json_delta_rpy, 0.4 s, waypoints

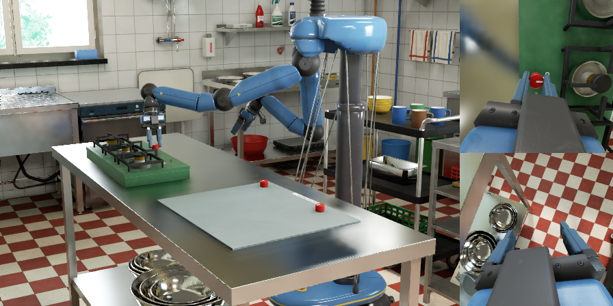R 396 -368 35, 51 -25 -82, -43 -90 0, 94. L 697 231 89, -14 31 -94, 91 41 0, 28. Base. Camera 137 2776 650, 9 -97 -23, -100 -9 -1

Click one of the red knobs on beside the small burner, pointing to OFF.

{"right": {"position": {"x": -0.2, "y": -0.2, "z": -0.2}}, "left": {"position": {"x": 0.3, "y": 0.0, "z": -8.4}, "rotation": {"roll": -0.1, "pitch": 0.0, "yaw": 0.0}, "grip": 0.01}, "base": {"forward": -0.4, "left": 0.6, "turn_left": 0.0}}
